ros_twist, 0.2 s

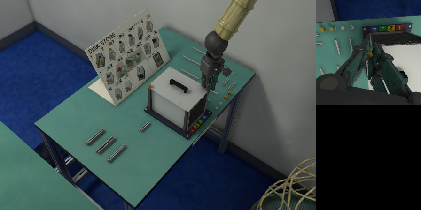R 581 -327 188, 1 0 -100, 81 59 1, 10. Base. Camera 699 627 1187, 6 -63 -77, -99 -10 0

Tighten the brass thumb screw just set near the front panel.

twist: {linear: {x: 0.000, y: 0.002, z: 0.001}, angular: {x: 0.01, y: 0.00, z: -1.94}}
gripper: {position: 0.009}
cmd_vel: {linear: {x: 0.000, y: 0.000}, angular: {z: 0.00}}
